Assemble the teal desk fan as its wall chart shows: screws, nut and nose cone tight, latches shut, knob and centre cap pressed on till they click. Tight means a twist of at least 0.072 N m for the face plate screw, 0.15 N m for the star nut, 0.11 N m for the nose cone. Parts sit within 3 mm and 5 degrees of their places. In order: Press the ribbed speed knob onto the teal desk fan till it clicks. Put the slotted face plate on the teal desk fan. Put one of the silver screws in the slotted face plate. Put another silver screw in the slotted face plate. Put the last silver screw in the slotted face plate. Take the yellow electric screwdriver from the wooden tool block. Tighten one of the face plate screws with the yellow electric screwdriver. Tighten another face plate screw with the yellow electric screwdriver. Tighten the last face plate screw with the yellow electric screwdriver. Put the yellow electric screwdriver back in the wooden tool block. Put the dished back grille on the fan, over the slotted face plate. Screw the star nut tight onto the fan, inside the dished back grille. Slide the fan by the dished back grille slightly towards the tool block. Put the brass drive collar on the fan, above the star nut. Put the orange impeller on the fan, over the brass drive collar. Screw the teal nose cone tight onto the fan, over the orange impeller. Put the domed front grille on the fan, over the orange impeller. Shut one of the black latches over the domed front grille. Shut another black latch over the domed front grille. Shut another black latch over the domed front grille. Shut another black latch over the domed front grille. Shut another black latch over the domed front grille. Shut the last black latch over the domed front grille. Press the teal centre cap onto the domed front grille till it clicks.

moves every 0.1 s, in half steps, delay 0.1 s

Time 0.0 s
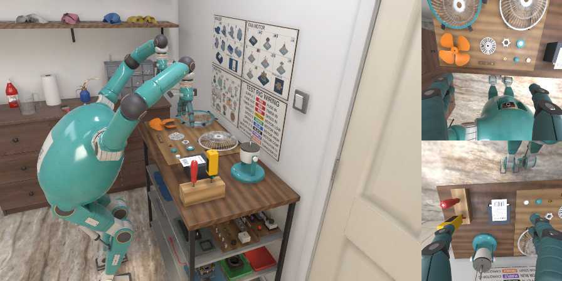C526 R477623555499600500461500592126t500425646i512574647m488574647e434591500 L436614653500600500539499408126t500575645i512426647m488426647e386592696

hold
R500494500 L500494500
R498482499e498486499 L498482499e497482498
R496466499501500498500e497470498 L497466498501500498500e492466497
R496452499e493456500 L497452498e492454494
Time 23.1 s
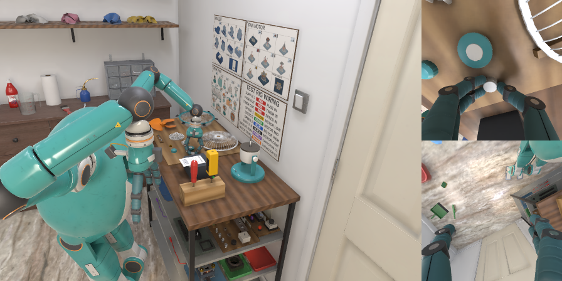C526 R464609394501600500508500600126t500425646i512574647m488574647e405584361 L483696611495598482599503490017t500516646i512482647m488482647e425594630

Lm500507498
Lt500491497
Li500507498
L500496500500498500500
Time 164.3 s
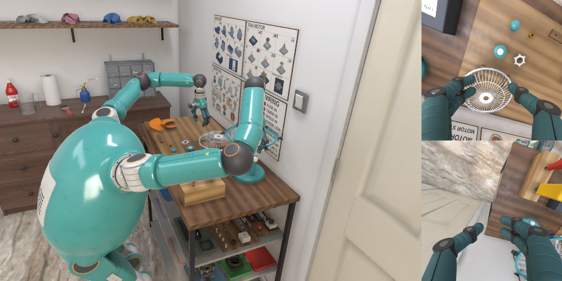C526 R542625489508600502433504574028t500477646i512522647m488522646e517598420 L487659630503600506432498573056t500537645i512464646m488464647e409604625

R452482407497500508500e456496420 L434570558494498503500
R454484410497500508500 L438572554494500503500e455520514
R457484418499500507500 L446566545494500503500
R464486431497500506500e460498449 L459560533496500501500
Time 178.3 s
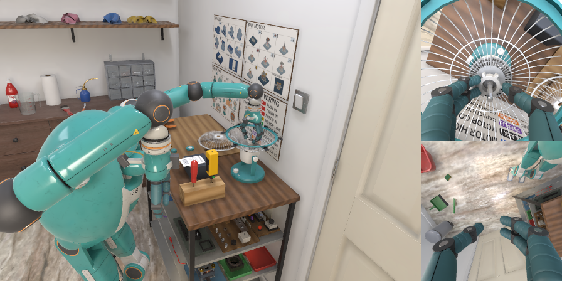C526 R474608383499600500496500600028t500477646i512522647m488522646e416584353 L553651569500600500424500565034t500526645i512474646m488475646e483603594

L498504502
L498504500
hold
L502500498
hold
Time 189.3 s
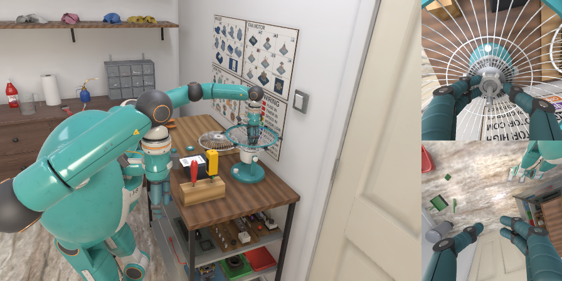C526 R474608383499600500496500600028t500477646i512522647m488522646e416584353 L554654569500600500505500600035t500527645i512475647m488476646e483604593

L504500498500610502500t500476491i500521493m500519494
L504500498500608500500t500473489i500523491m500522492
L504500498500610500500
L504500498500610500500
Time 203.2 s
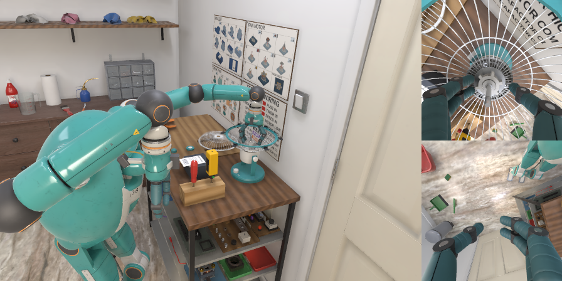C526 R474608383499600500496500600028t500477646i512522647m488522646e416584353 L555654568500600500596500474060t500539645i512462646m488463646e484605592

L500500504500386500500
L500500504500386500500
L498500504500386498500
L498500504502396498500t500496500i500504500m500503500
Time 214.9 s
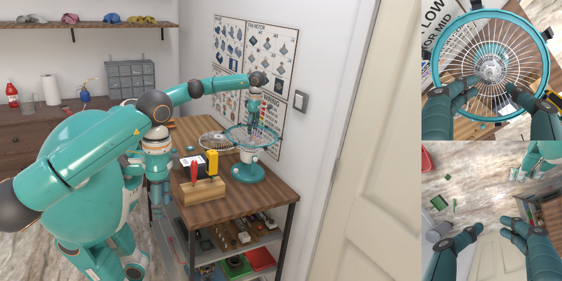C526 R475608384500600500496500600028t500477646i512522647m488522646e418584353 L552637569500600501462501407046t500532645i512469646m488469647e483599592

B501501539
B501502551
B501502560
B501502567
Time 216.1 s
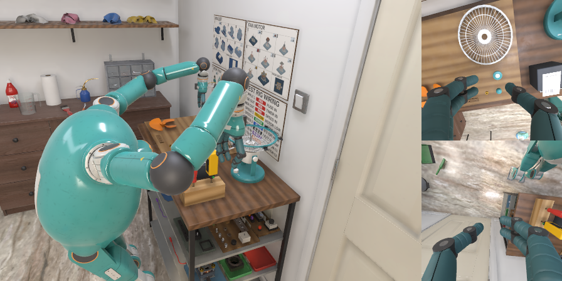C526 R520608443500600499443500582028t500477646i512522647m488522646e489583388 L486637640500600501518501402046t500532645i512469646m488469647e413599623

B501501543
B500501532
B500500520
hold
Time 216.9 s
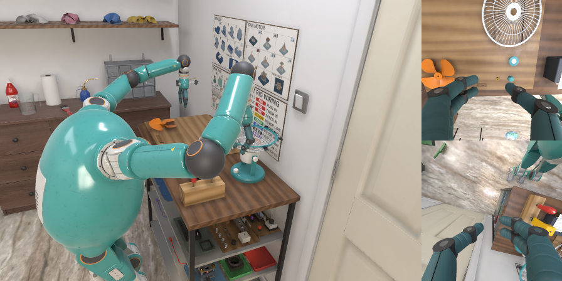C526 R525608458500600499433500574028t500477646i512522647m488522646e499584398 L467637650500600501530501405046t500532645i512469646m488469647e399599624

R500504500 L500504500
R506520503499500501500e506514503 L503524500499500501500e504526507
R507540504497500503500e513532504 L504548501497500503500e509554517
R506554503e513546501 L503562503499500504500e506570523
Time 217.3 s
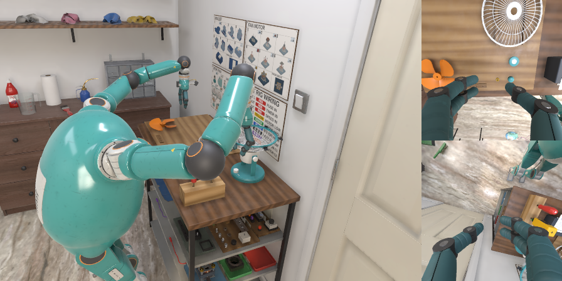C526 R525613459498600498433500574028t500477646i512522647m488522646e500586398 L467643650499600500530500404046t500532645i512469646m488469647e400605625

R500546500e504546496 L499546501e497564520
R494534497e499538493 L497528497e494556517
R491520494503500497500e499536496 L497514497501500496500e499550513
R493504496e499524499 L499498499e499530507
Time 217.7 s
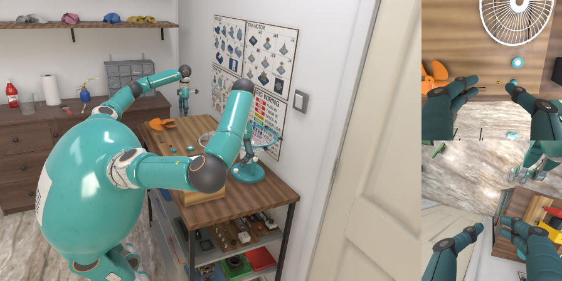C526 R525621458499600499433500574028t500477646i512522647m488522646e501596397 L467651650499600500530501405046t500532645i512469646m488469647e400618629

R497496497e497506500 L499490499e500508500
L500494500
R500502500500500500500 L500502500500500500500
R501504501
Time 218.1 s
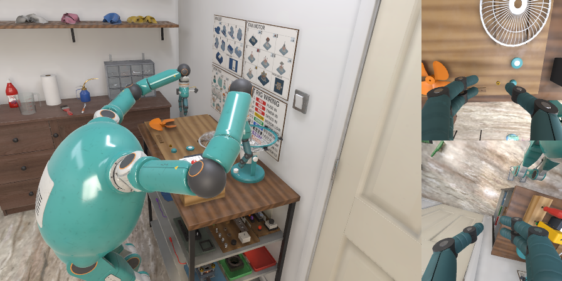C526 R524620458500600499433500574028t500477646i512522647m488522646e500596397 L467650650500600501530501404046t500532645i512469646m488469647e400619630

R503500503t500497500i500503500m500503500 L501502499500498500500t500497500i500503500m500503500
R509498514t500496500m500504500 L514492489500490500500t500495500i500504500m500505500
R516496527 L528480474499480501500i500504500e530480493
R521496535501500499500 L538480467499462501500t500499500i500501500m500501500e531464489
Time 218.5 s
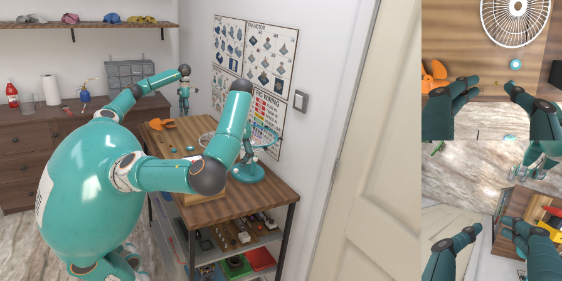C526 R526620461500600499433500574034t500474646i512525647m488525646e502595399 L469648647500600500537500407039t500528645i512472646m488473647e403617629

R524500541500500497500 L542486466499446501500t500490498i500507499m500507499e532464487
R526504548501500496500 L541490465497438503500t500498500i500501500m500502500e530462484
R530508555 L541496465496434501500t500490497i500507498m500508498e531476486
R533506558501500496500 L541488465497434500500t500504501i500499501m500498501e531478486
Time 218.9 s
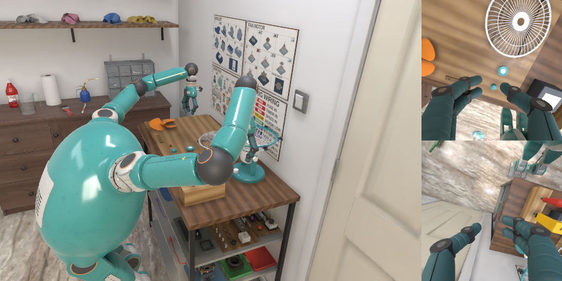C526 R532620471502600500433501574035t500473646i512525647m488526646e506592407 L478645640499600498573499431030t500523644i512476646m488477646e409610626

R533512558501500496500 L541496465497436500500t500504501e532484487
R531512559503502494500 L541492465497436500500e531486486
R531510559503502494500 L541492465496434499500e530492487
R533510558503500494500 L541492465496436499500
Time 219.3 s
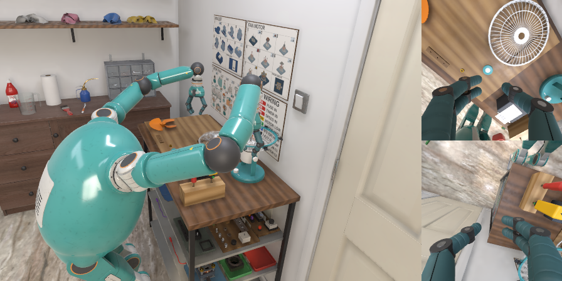C526 R539622484505600501434503575035t500473646i512525647m488526646e511589418 L487643632500600494596498473035t500526645i512475647m488475647e416607623

R534510559 L541492465497436497500
R531510559501500496500 L541492465497434497500
R533510558503500494500 L539492463497436497500
R533510558503500494500 L539492463497436497500
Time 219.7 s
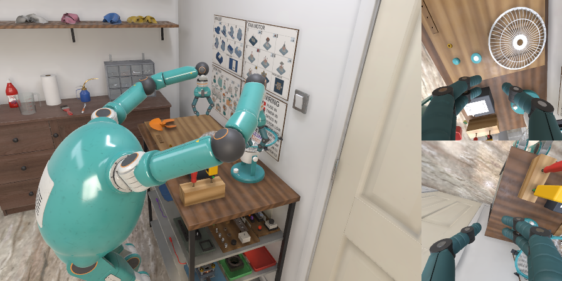C526 R546625496508600502434504575035t500473646i512525647m488526646e515589429 L496641624505600493598497520035t500526645i512475647m488474647e422606620

R533510558 L539494463497436497500
R531512559501500496500e509496557 L541494465499436496500
R531512559503500494500e507494558 L541492465499434496500
R533510558503500494500 L539492463499434496500
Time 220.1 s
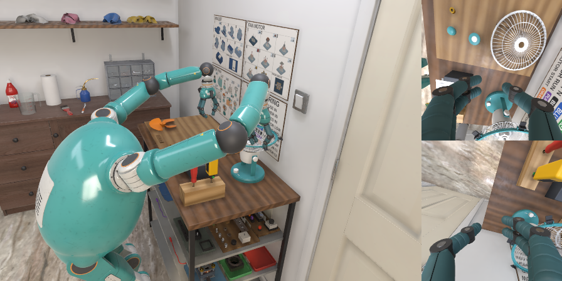C526 R553627509511599503434505575035t500473646i512525647m488526646e517588441 L505640616510599495578495563035t500526645i512475647m488474647e427605616

R533510558501502496500 L539492463499434496500
R533510558501502496500 L542492463500436494500
R531512559503500494500 L542492463501436496500
R531512559503500494500 L539492463501436496500
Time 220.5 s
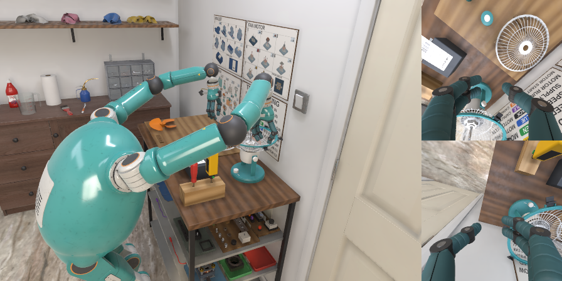C526 R561629521514599504435506576035t500473646i512525647m488526646e519590455 L513638608514599501539494592035t500526645i512475647m488474647e434602611

R533510558503500494500 L539492463501436496500
R531512556501500496500 L541492465501434496500
R531512554501500496500 L541492465501434496500
R528512551501500496500 L541492462503436494500
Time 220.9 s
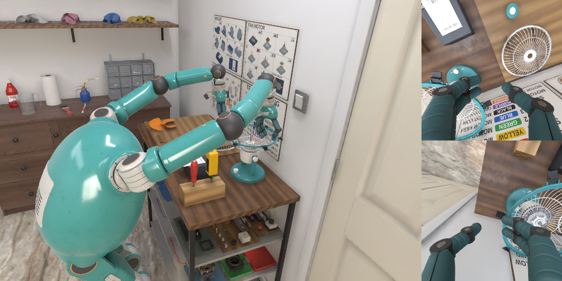C526 R568632534517598505435507576035t500473646i512525647m488526646e517593471 L522636601514599508492493599035t500526645i512475647m488474647e442600603

R526514545501500496500 L541492462503436494500
R521518538501500496500 L541496462504436496500
R517520531 L542500463503438497500
R513522524500502497500 L537512466503450497500
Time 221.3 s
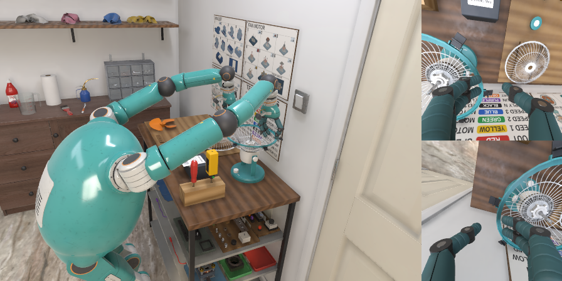C526 R572635542519598506435508576035t500473646i512525647m488526646e514598484 L531636593511598516448492585035t500526645i512475647m488474647e453599588

R510524518 L528522474503464497500
R506516511500500497500 L516518487501482499500
R503506506
L500500500
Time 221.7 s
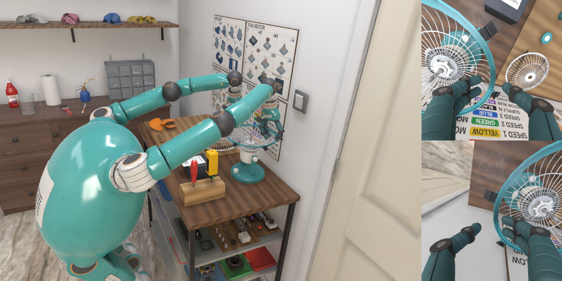C526 R574638544520598506436509576035t500473646i512525647m488526646e512600488 L535639589509598519434491575035t500526645i512475647m488474647e457601581

hold
R499504501 L499504501
R499522507 L499518504
R499544513501500501500 L497532506501500501500
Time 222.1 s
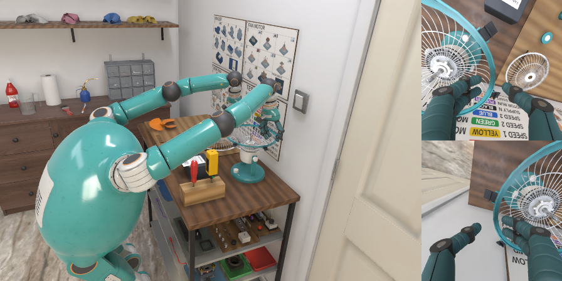C526 R574640545521598506436509576035t500473646i512525647m488526646e513601488 L534640590509598519434492575035t500526645i512475647m488474647e457601583

R499550510e513512487 L499536504
R501542504e511512483 L499530501
R500522500e508506489 L497516500
hold
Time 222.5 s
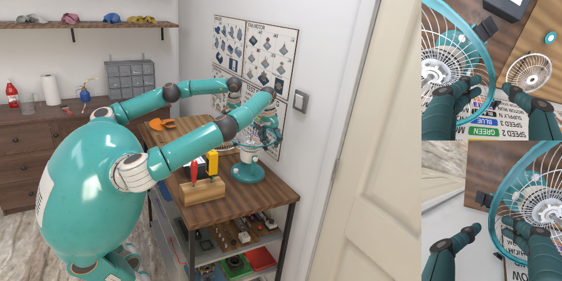C526 R573649546520598506436508576035t500473646i512525647m488526646e515604485 L534646590508598520434491575035t500526645i512475647m488474647e456604586

L500500500
hold
hold
hold
Rt500505500i500494500m500495500 Lt500495500i500505500m500506500
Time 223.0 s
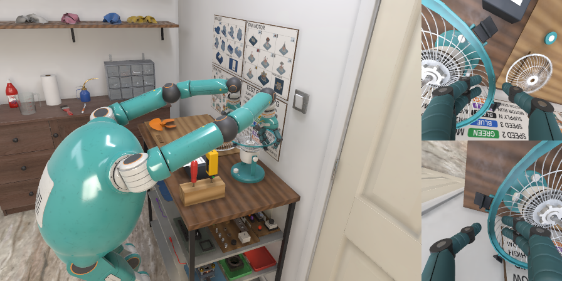C526 R573649546520598506436508576035t500473646i512525647m488526646e515603485 L534646590508598519434491575035t500526645i512475647m488474647e456604586

hold
Rt500505500i500494500 Li500505500m500506500
Rt500505500i500494500m500495500 Lt500495500i500505500m500506499
Rt500505500i500494500m500495500 Lt500496500i500505500m500506499
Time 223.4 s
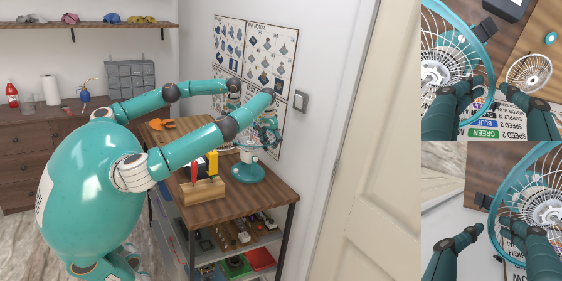C526 R573649546520598506436508576024t500479646i512519647m488520646e515603485 L534646590508598519434491575024t500521645i512480647m488481647e456604586

Rt500505500i500494500m500495500 Lt500496500i500505500m500506500
Rt500505500i500494500m500495500 Lt500496500i500505500m500505500
Rt500505500i500498499m500495500 Lt500496500i500505500m500505500
Rt500505500i500499499m500495500 Lt500496500i500506500m500505500
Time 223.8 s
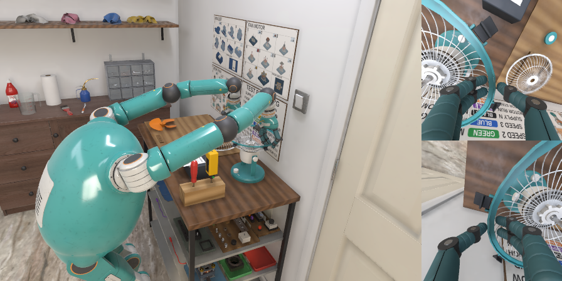C526 R573649546520598506435508576012t500485646i512514647m488515647e515603485 L534646590508598519434491575013t500516645i512485647m488487647e456604586

Rt500505500m500495500 Lt500496500i500500499m500502500
Rt500501500i500498500m500499500 Lt500496500m500500499
Rt500509496i500490497m500492497 Lt500496498i500506498m500504498
Rt500519490i500482493m500484493 Lt500487494i500515495m500513495
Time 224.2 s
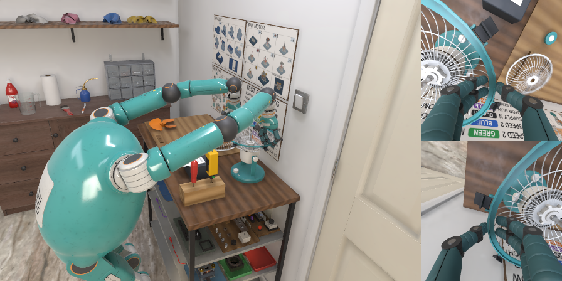C526 R573649546520598506436508576009t500487646i512514647m488513647e515603485 L534646590508598519434491575009t500513645i512485647m488487647e456604586

Rt500527484i500477489m500478489 Lt500478488i500523491m500521491
Lt500475486i500524489m500523489
Ri500478489
Ri500478490 Lt500475485i500522490
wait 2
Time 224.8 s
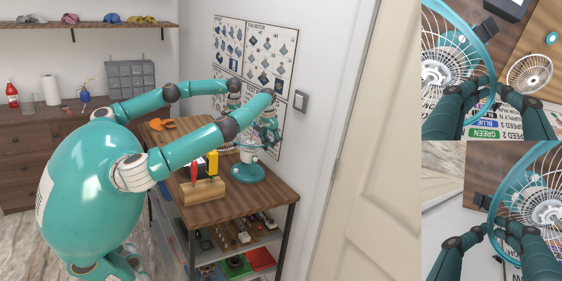C526 R573649547519598507435507576006t500489645i512512646m488511646e515604485 L534647590509598519434491575006t500512645i512488646m488490646e456604586

R501496499 L499498501
R501494499 L499496501
R501492499 L500492503
R501490499 L499490501
R500488497 L499488501
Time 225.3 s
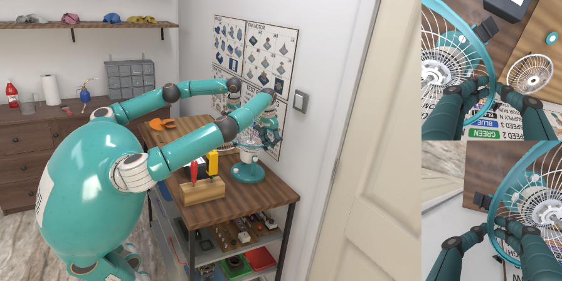C526 R573649547519598507435507576006t500489645i512512646m488511646e515604486 L534646590508598519434491575006t500512645i512488646m488490646e456604586

R499486499 L499488501
hold
R499488499 L497488500
hold
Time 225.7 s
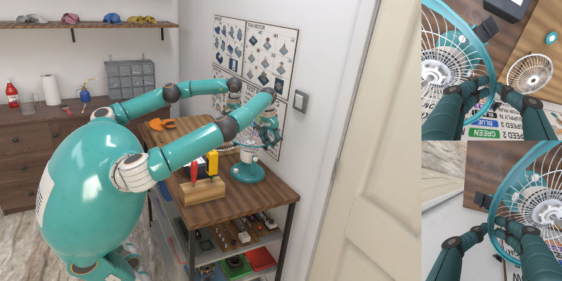C526 R573649547519598506435508576006t500489645i512512647m488511646e515603486 L534646590508598519434491575006t500512645i512488647m488490646e456604586

hold
hold
R497490497 L497490500
L494488500
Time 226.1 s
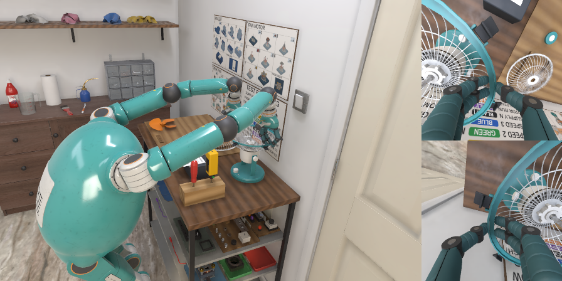C526 R574648547519598507435508576006t500489645i512512647m488511646e515603486 L534646590508598519434491575006t500512645i512488647m488490646e456604586

R494490497 L493488499
R491490494 L492488497
hold
hold
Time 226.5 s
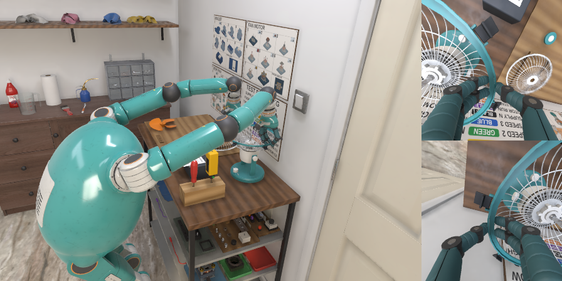C526 R573648546519598507435508576005t500489645i512512647m488511646e516602484 L534645590509598519434491575004t500511644i512489646m488491646e455603586

R497492497 L496494499m500519491
Lt500487493i500516492m500512494
L497506503m500513494
R503500497 L499510504
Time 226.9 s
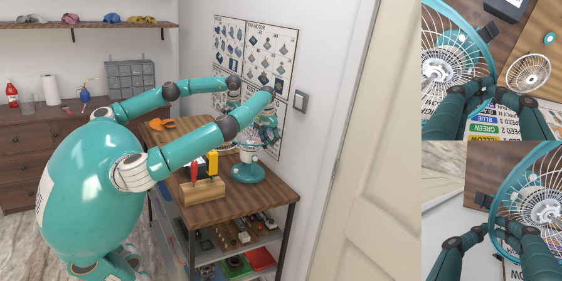C526 R572647546519598507435507576005t500489645i512512647m488511646e515602484 L534643590509598519434491575000t500499639i512495644m488499643e456602586

R504502499 L499510504
L499510504
R503502497
Lt500491495i500513494m500510495
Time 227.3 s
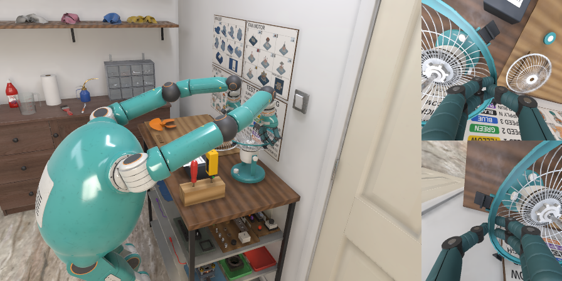C526 R573647546520598507435507576005t500489645i512512647m488511646e515603485 L534644589509598519434491575000t500499639i512496644m488499643e456603585

R500500500500500500500 L500500500500500500500t500497498i500508497m500505498
Lt500503501i500503499m500501500
Lt500509503i500498501m500496502
Lt500510503i500496501m500494502
Lt500509503m500494502
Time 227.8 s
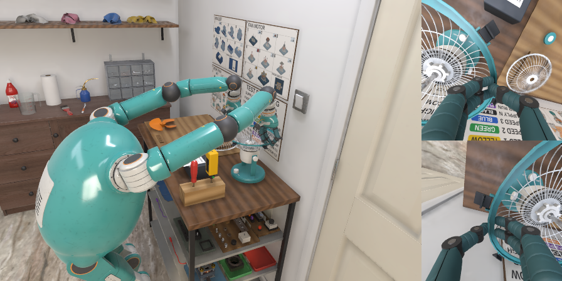C526 R573647546519598507435507576005t500489645i512512647m488511646e515603485 L534643589509598519434492575000t500504641i512495645m488497644e456603585

Rt500524486i500480490m500483492
Rt500511495i500491496m500492497 Lt500507503i500495502m500496501
Rt500499500i500501500m500501500 Lt500513504i500490502m500490501
Rt500498500i500502500m500502500 Lt500518504i500485501m500485501
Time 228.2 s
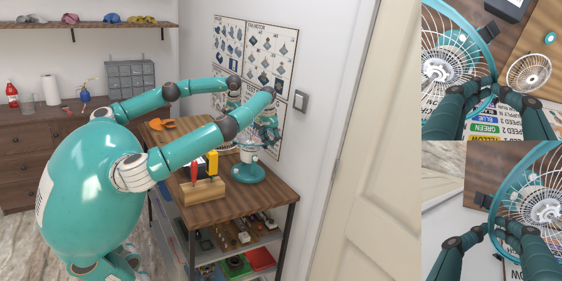C526 R573647546519598508435507576006t500488645i512512646m488511646e515603485 L534643589509598519434492575000t500507641i512491646m488491646e456602585

Rt500497500i500503500m500503500 Lt500519504i500486501m500486501
Rt500497500i500503500m500503500 Lt500520504i500491500m500491500
Rt500493499i500509500m500510500 Lt500507501
Rt500491499i500509500m500510501 Lt500501500
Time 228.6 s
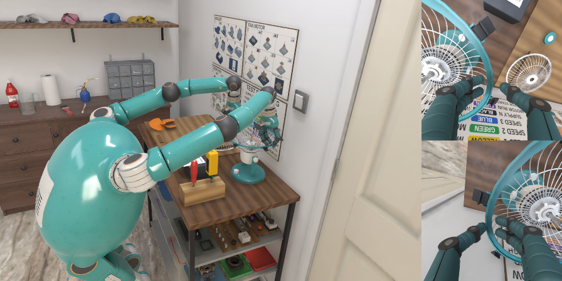C526 R573647546520598507436507576016t500482646i512515647m488514646e515603485 L534644590509598519434491575032t500526645i512477647m488477647e456603585

Rt500491499
Rt500496499
Rt500499500 Lt500499500
Rt500502500
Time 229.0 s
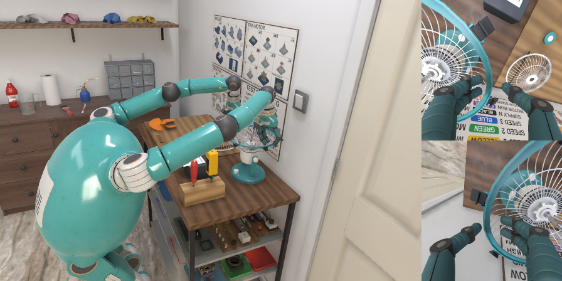C526 R573647547520598507435507576033t500474645i512524647m488523647e515603485 L534644590509598519434491575032t500525645i512476647m488476647e456603585

hold
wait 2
R501508499 L503510497
R503516494499500499500 L503518494
R501518493 L504522493
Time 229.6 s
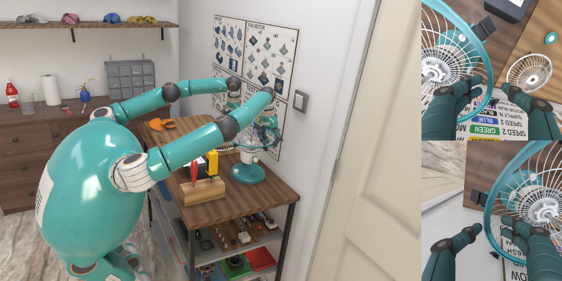C526 R573649546520598507435508576031t500475645i512524647m488523647e516603484 L534646589509598519434491575032t500525645i512476647m488476647e456604585

R501516493 L503518494
L501512496
hold
hold
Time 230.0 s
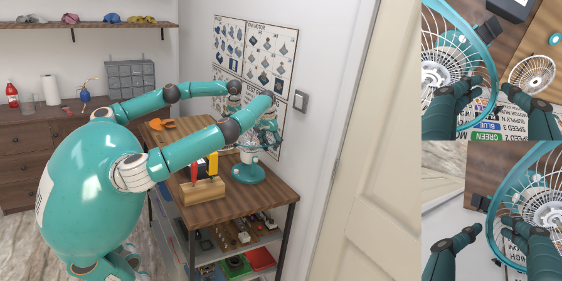C526 R573651545520598507435508576031t500475645i512524647m488523647e517604482 L535648588509598519434491575032t500525645i512476647m488476647e456605586

R500500500
Rt500503500i500496500m500496500 Lt500496500i500505500m500504500
Rt500504500i500495500m500495500 Lt500495500m500505500
Rt500504500i500495500m500495500 Li500505500m500505500
Rt500504500i500495500m500495500 Lt500495500i500505500m500505500
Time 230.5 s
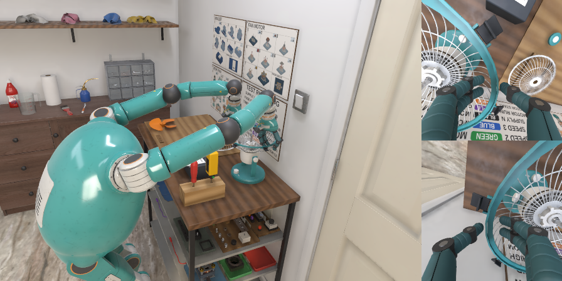C526 R573651545520598507435508576024t500478645i512520647m488519647e517604482 L535648588509598519434491575023t500521645i512481647m488480647e456605586

Rt500504500i500495500m500495500 Lt500496500i500505500m500505500
Rt500504500i500495500m500495500 Lt500496500i500505500m500505500
Rt500504500i500498500m500495500 Lt500496500i500505500m500505500
Rt500504501i500500499m500495500 Lt500496500i500501500m500505500
